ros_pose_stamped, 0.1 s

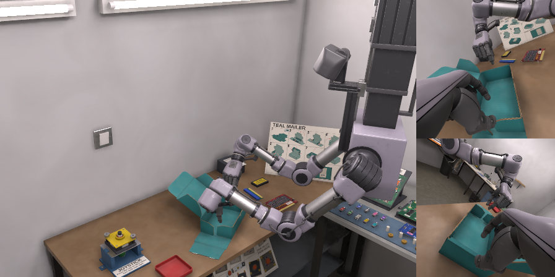R 560 -120 116, 1 17 -99, 7 98 17, 22, tips 15 21 125, 23 71 126, 5 44 74, -11 40 66, -27 38 59. L 559 100 107, -14 -24 -96, -38 91 -17, 18, tips 15 -23 124, 22 -69 126, 5 -43 74, -11 -40 66, -27 -37 59. Base. Camera 149 1513 1119, 29 -87 -40, -95 -32 2
right_pose: {position: {x: 0.5600, y: -0.1197, z: 0.1159}, orientation: {x: 0.037, y: 0.996, z: 0.085, w: 0.004}}
right_gripper: {position: 0.0217}
right_thumb: {thumb_x: 0.0149, thumb_y: 0.0208, thumb_z: 0.1246}
right_index: {index_x: 0.0227, index_y: 0.0714, index_z: 0.1257}
right_middle: {middle_x: 0.0050, middle_y: 0.0435, middle_z: 0.0742}
right_ring: {ring_x: -0.0113, ring_y: 0.0401, ring_z: 0.0659}
right_little: {little_x: -0.0271, little_y: 0.0376, little_z: 0.0591}
left_pose: {position: {x: 0.5589, y: 0.0999, z: 0.1067}, orientation: {x: 0.186, y: -0.973, z: 0.105, w: 0.093}}
left_gripper: {position: 0.0181}
left_thumb: {thumb_x: 0.0149, thumb_y: -0.0232, thumb_z: 0.1242}
left_index: {index_x: 0.0225, index_y: -0.0694, index_z: 0.1256}
left_middle: {middle_x: 0.0050, middle_y: -0.0431, middle_z: 0.0742}
left_ring: {ring_x: -0.0113, ring_y: -0.0399, ring_z: 0.0658}
left_little: {little_x: -0.0270, little_y: -0.0373, little_z: 0.0595}
base: {forward: 0.0000, left: 0.0000, turn_left: 0.000}

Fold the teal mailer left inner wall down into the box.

right_pose: {position: {x: 0.5653, y: -0.1014, z: 0.1179}, orientation: {x: 0.006, y: 0.997, z: 0.077, w: 0.011}}
right_gripper: {position: 0.0245}
right_thumb: {thumb_x: 0.0149, thumb_y: 0.0178, thumb_z: 0.1246}
right_index: {index_x: 0.0227, index_y: 0.0744, index_z: 0.1257}
right_middle: {middle_x: 0.0050, middle_y: 0.0435, middle_z: 0.0743}
right_ring: {ring_x: -0.0115, ring_y: 0.0401, ring_z: 0.0660}
right_little: {little_x: -0.0271, little_y: 0.0376, little_z: 0.0592}
left_pose: {position: {x: 0.5594, y: 0.1172, z: 0.0988}, orientation: {x: 0.161, y: -0.976, z: 0.120, w: 0.083}}
left_gripper: {position: 0.0153}
left_thumb: {thumb_x: 0.0149, thumb_y: -0.0262, thumb_z: 0.1242}
left_index: {index_x: 0.0225, index_y: -0.0664, index_z: 0.1256}
left_middle: {middle_x: 0.0050, middle_y: -0.0430, middle_z: 0.0736}
left_ring: {ring_x: -0.0114, ring_y: -0.0398, ring_z: 0.0658}
left_little: {little_x: -0.0272, little_y: -0.0372, little_z: 0.0596}
